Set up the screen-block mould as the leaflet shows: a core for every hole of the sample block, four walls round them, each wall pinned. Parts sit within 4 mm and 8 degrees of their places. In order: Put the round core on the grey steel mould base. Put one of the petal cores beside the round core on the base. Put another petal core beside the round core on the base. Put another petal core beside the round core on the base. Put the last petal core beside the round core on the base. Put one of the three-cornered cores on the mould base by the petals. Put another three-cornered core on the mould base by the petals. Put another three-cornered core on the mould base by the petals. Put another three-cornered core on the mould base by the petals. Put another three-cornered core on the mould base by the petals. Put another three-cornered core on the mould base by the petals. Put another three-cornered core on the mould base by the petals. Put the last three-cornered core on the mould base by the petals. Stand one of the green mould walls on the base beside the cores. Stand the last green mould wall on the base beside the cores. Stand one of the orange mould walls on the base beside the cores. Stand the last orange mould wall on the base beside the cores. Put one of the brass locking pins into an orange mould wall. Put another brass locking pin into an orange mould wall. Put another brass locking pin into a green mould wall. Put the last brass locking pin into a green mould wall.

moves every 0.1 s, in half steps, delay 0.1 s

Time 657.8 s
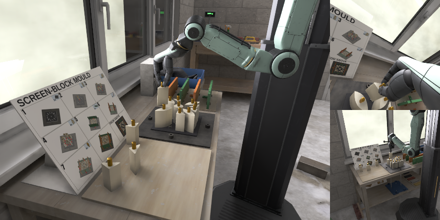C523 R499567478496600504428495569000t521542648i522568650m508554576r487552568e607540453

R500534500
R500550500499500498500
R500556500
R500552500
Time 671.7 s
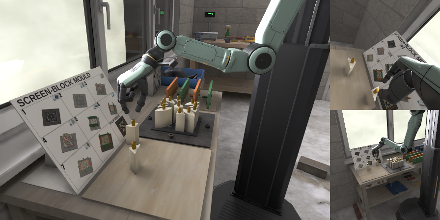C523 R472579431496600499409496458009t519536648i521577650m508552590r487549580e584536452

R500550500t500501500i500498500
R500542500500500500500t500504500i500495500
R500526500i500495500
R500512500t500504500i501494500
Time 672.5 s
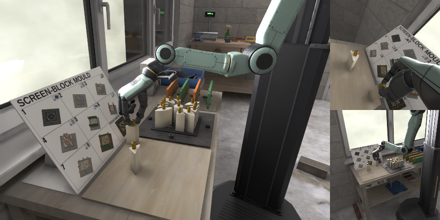C523 R472590431497600499409496458001t520540649i522569651m508552590r487549580e585536452

Rt502516495i503485494m500499496r500500496
Rt502517494i503483493
Rt502518494i503482493m500500496r500500496
Rm500500496r500500497
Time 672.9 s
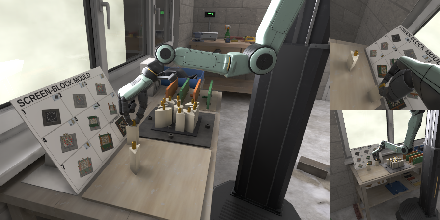C523 R472590431497600499409496458000t520542648i522568650m508551586r487549576e585536452

Rm500500496r500500497
Rm500500496r500501497
hold
R500498500m500500496r500501497
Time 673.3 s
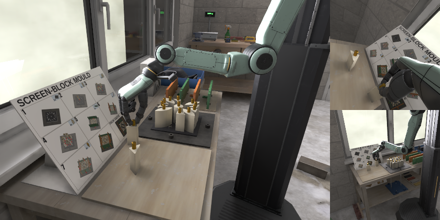C523 R472590431497600499409496458000t519542648i523567650m508552581r487549572e585536452

R500488500
R500472500t504517494m500501498r500501497
R500448500
R500426500m500502499r500501498
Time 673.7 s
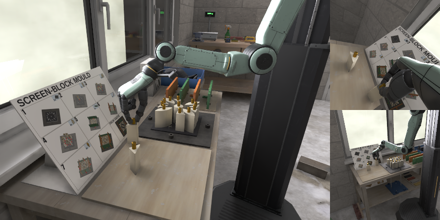C523 R472587431497600499409496458000t519542648i524567650m508552577r487550569e585536452

R500410500
R501408502
R511422511
R525440522
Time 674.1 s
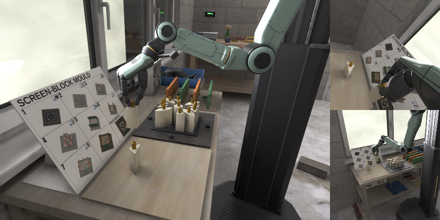C523 R472569431496600499409496458000t519542648i524567650m508554576r487551567e583535452

R550460542499500498500t505517495m500500499
R572476563497502499500
R589490577498502501500
R596498583500502500500
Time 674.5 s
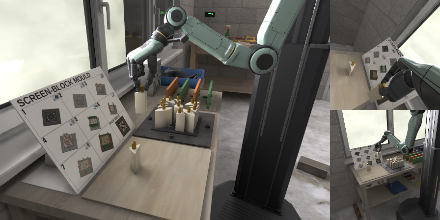C523 R482559440496600498409495459000t520542648i524567650m508554576r487551567e589537454

R592506578500502500500
R579514568
R561526552501502497500
R541534535t505518494i501483494
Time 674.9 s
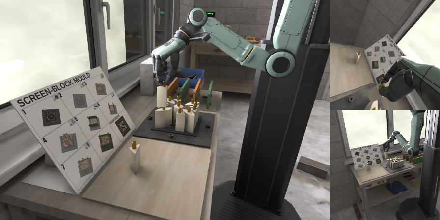C523 R502560457494600497409493460000t520542648i524567650m508554575r487551567e607539454

R521530519
R508522508
R503512503
hold
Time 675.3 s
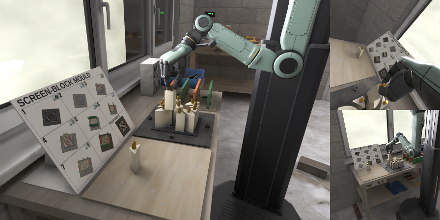C523 R507566462495600497408494460000t522542648i522568651m508554575r487551567e612540453

R500500500
hold
R500500500t501517494
R500504500500494500500
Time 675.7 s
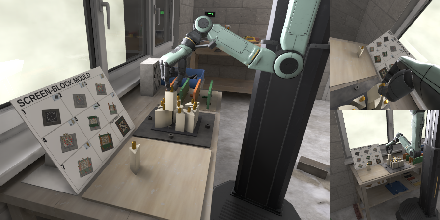C523 R508567462495600498408495460000t522542648i522568651m508554575r487551567e613540453

R499510503501488502500
R499520503502480504500
R500532500500476504500
R500546500499484503500
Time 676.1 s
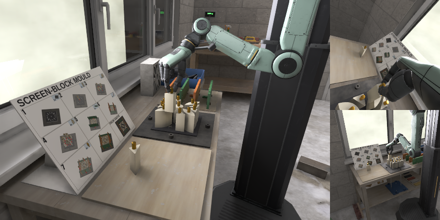C523 R507569462494600498412494452000t522542648i522568651m508554575r487551567e612540453

R500554500
R500548500
R500538500
R502530499
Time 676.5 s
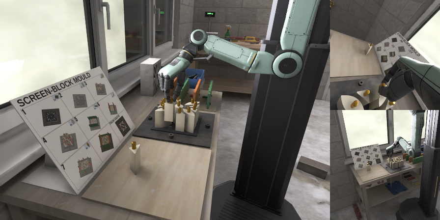C523 R507580462493600497416493446000t522542648i522568651m508554575r487551567e612540453

R502524499t500517494i503482493
R500518500
R500516500
R500514500
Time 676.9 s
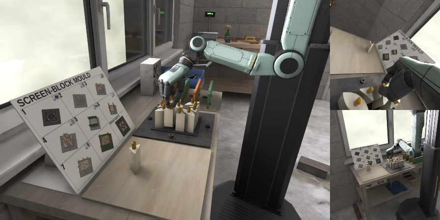C523 R507586462493600497416493446000t521542648i522568651m508554575r487551567e613540452

R502512499
hold
R500500500
hold
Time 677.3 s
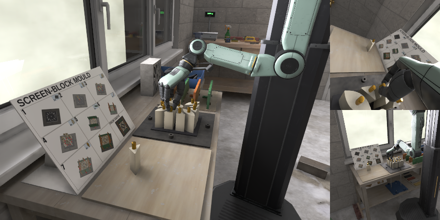C523 R508588462493600497416493446000t521542648i522568650m508554575r487551567e614540452

hold
R500500500t500508498i502491497
R500502500t500499500i500499500
Ri500501500
R500498500
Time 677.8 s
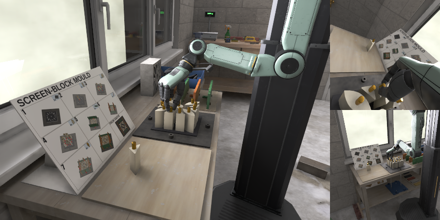C523 R507589462493600497416493446002t521540649i522569651m508554575r487551567e614540452

R500486500t500500499i500501500
R500472500t500499500
R498456494500498500500t500495500i499505499m500500501r500500501
R492448482500496500500t499494500i499507499m500500502r500498506
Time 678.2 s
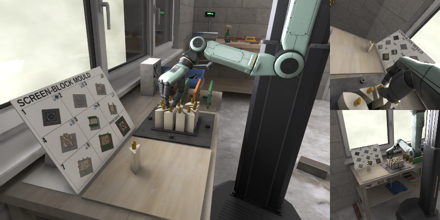C523 R507584462493600497416492446003t521539648i522570651m508554575r487551567e614540452

R481458456501490497500t499496500m500499508
R471472432501484497500t499500500i500503500m500497508r500499506
R459486409499478498500m500499508r500499507
R454498391499474498500m499500506
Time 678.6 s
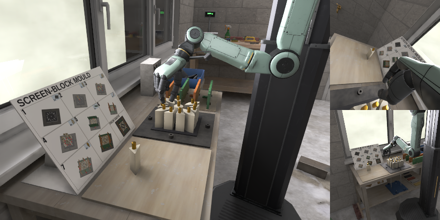C523 R502576451494600498421494439010t520535648i521577650m508551583r487549574e609540454

R451504384499474498500m499502504
R449504385499472498500m500500503r500500502
R449504385497472499500m500500502
R451504384498472501500
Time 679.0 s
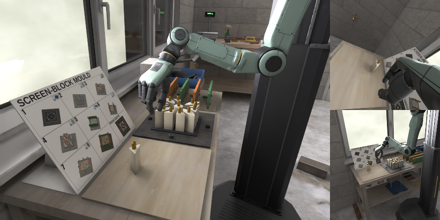C523 R491577425497600498436496424010t520536648i521577650m508552589r487548579e595538453

R452504388500474500500
R455502395500476500500
R463502414498480501500
R471502432498484501500
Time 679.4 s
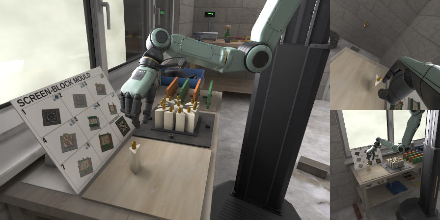C523 R481578402498600498451498413009t520536648i521577650m508552590r487548580e578534447

R481502456498488501500
R489500474498494501500
R495500489498498501500
hold
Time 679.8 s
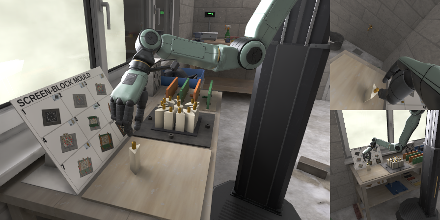C523 R478578393499600498458497409009t520536648i521577650m508552590r487548580e570530443

hold
R500512500
R500526500
R500542500
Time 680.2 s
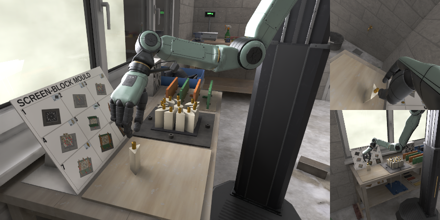C523 R477580393499600497458497409009t520536648i521577650m508552590r487548580e570530443

R500552500i500499500
R501542502t499504500i500496500
R501526502i500496500
R500512500i500495500
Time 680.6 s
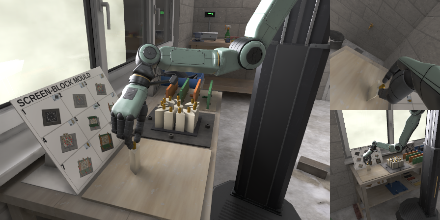C523 R477589393499600497458497409006t519538648i521575650m508552590r487548580e570530443

Rt500503500i500495500
Rt500503500i500495500
Rt500503500i500495500
Ri501497499
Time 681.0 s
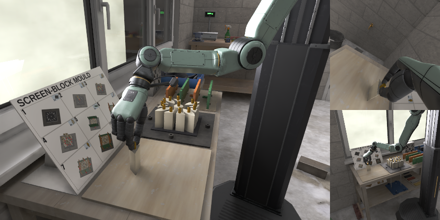C523 R477590393499600497458497409001t519541649i521570651m508552590r487548580e570530443

Rt501509497i502491496m500500497r500500497
Rt502515495i503485494m500500496r500500496
Rt502517494i503484494
Ri502484494m500500496r500500496
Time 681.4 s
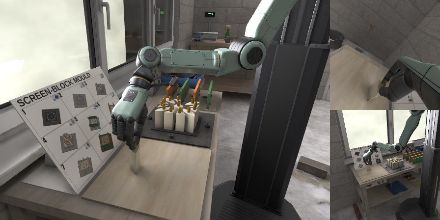C523 R477590393499600497458497409000t519542648i522569650m508552586r487548577e570530443

Rm500500496
Rm500500496r500500497
Rm500500496r500501497
R500498500
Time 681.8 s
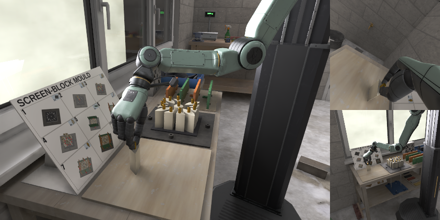C523 R477590393499600497458497409000t519543648i522569650m508552582r487549573e570530443

R500486500m500500496r500501497
R500470500
R501446502m500501497r500501497
R500422500
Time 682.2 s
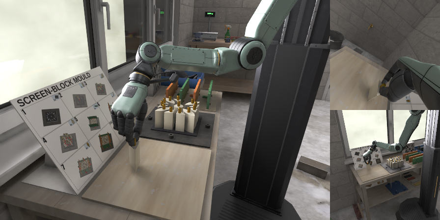C523 R477586393498600497458497409000t519543648i522569650m508553577r487550569e570530443

R500406500
R503402503m500501499r500501499
R511418521
R521442545499504498500
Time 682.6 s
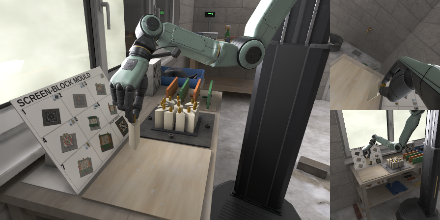C523 R478566394498600497458496409000t519543648i522569650m508554576r487551567e569529443

R537466578499514498500
R550484603499526498500
R556496615500532500500
R558500621500536500500
